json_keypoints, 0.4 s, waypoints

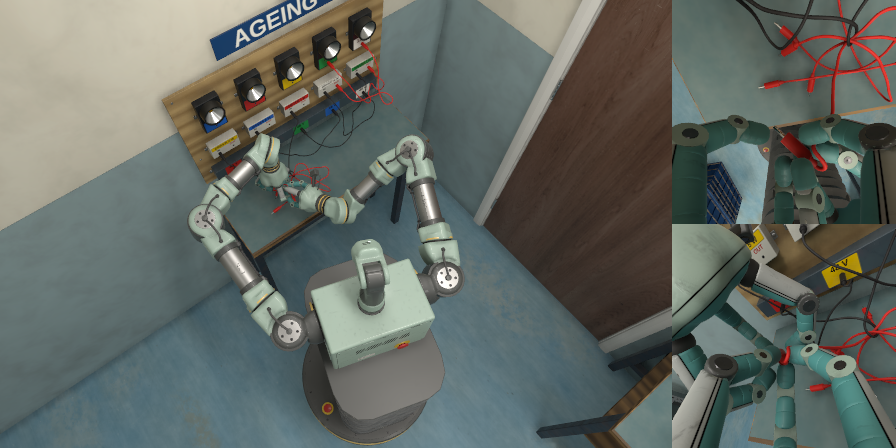R 541 105 968, 75 61 -27, 7 -47 -88, 7, tips 0 -12 146, 10 6 147, -8 7 146. L 552 130 953, 0 0 -100, 59 -81 0, 30, tips 0 23 132, 20 -11 133, -20 -12 132. Base. Camera -291 160 2298, 44 -12 -89, -32 -95 -3
{"right": {"points": [451.4, 32.0, 1000.3, 540.3, 111.2, 979.9, 542.1, 98.5, 956.1], "thumb": [0.0, -12.1, 146.3], "index": [10.2, 6.0, 147.2], "middle": [-8.1, 7.0, 146.1]}, "left": {"points": [552.2, 130.2, 1073.2, 567.0, 109.3, 953.3, 537.4, 150.1, 953.1], "thumb": [0.0, 23.4, 132.4], "index": [20.0, -11.4, 132.8], "middle": [-20.0, -11.6, 132.3]}, "base": [0.0, 0.0, 0.000]}

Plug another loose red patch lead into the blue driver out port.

{"right": {"points": [450.8, 33.9, 999.6, 539.2, 112.3, 976.3, 540.6, 102.9, 958.7], "thumb": [0.0, -5.2, 143.5], "index": [1.4, 0.7, 141.9], "middle": [-1.4, 0.8, 142.2]}, "left": {"points": [549.2, 136.3, 1103.8, 564.8, 115.9, 983.7, 533.3, 157.4, 983.8], "thumb": [0.0, 25.1, 133.8], "index": [20.2, -11.9, 132.5], "middle": [-21.0, -12.2, 132.3]}, "base": [0.1, -0.2, 0.000]}
